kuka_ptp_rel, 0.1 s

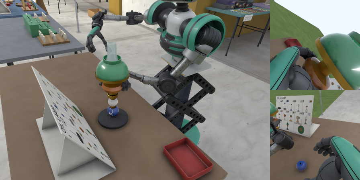R joints 47 71 -33 112 112 -55 16, 475 -169 203, -28 64 -72, 92 40 0, 72, tips 15 3 124, 21 90 125, 4 90 125, -12 91 122, -27 92 108. L joints 32 -10 -25 83 82 115 -19, 517 229 187, 61 79 1, 79 -61 0, 83, tips 13 3 124, 23 -95 125, 5 -95 125, -10 -43 56, -22 -42 51. Torso joints 201. Base. Camera 712 898 618, -34 -76 -55, -92 38 5

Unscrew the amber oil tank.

R: PTP_REL {A1 -0.04, A2 0.01, A3 0.02, A4 -0.04, A5 0.06, A6 0.00, A7 -0.07}
R: GRIP(72.3)
L: PTP_REL {A1 0.03, A2 -0.02, A3 -0.02, A4 -0.21, A5 0.06, A6 0.05, A7 0.17}
L: GRIP(68.1)
L: SET_thumb({thumb_x -3.5, thumb_y 11.7, thumb_z -0.8})
L: SET_index({index_x 0.5, index_y -6.2, index_z -0.9})
L: SET_middle({middle_x -1.4, middle_y -4.8, middle_z 0.2})
